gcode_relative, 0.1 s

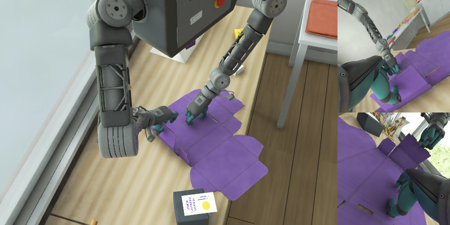R -8 -71 0, 11 8 -99, 13 99 9, 21, tips 17 22 105, 17 72 108, 6 44 74, -10 40 66. L 0 92 119, 6 -22 -97, 12 97 -21, 21, tips 17 -22 107, 17 -72 107, 6 -44 74, -10 -40 66. Base. Camera -701 791 1455, 44 -44 -78, -73 -68 -2

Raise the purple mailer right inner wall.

T1 G91 G1 X0.0 Y0.0 Z0.0 A0.0 B0.0 C0.0 S23.7
T2 G91 G1 X-0.4 Y4.2 Z12.6 A1.3 B-0.5 C0.0 S20.7
